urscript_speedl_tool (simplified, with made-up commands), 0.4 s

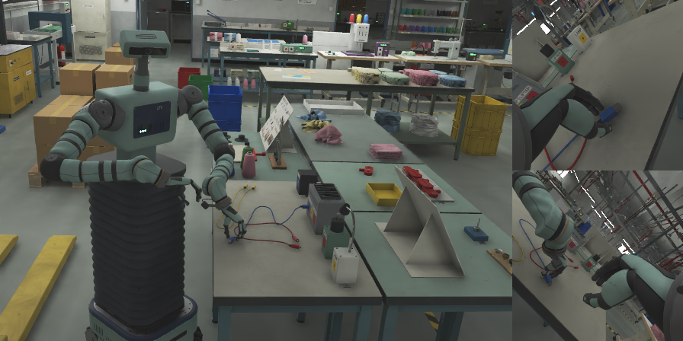R -182 714 1615, 42 90 4, 89 -43 16, 25, tips 12 21 104, 18 59 105, 4 58 105. L -37 897 1709, -4 99 -11, -95 0 33, 25, tips 12 -20 104, 18 -58 105, 4 -58 105. Base. Camera 914, 2 34 94, 100 -5 0

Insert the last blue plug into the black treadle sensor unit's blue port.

right: speedl(in_tool([0.001, 0.000, -0.001, 0.00, 0.00, 0.00]), a=5)
right: rq_move(176)
right: set_thumb([0.000, 0.000, 0.000])
right: set_index([0.000, 0.000, 0.000])
right: set_middle([0.000, 0.000, 0.000])
left: speedl(in_tool([-0.003, 0.002, 0.018, 0.00, 0.00, 0.00]), a=5)
left: rq_move(174)
left: set_thumb([0.000, 0.000, 0.000])
left: set_index([0.000, 0.000, 0.000])
left: set_middle([0.000, 0.000, 0.000])
set_base([0.000, 0.000, 0.000])
